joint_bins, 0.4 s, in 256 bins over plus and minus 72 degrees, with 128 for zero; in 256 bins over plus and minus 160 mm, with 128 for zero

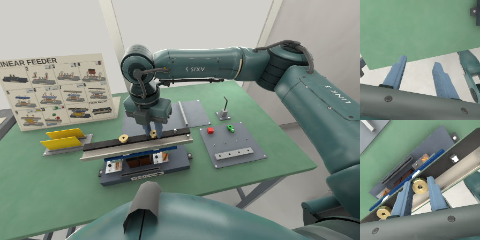R joints 94 14 -87 101 -85 93 113, 391 10 163, 0 -1 -100, -45 -89 1, 25. L joints 122 89 -101 118 100 -108 5, 329 413 233, 1 0 -100, -43 -90 -1, 45. Torso joints 378. Base. Head -11 45. Camera 109 -16 488, 69 -14 -71, -19 -98 0

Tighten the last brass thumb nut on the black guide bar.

127 128 129 128 128 129 93 33 128 128 128 128 128 128 128 105 128 128 128 128 128 128
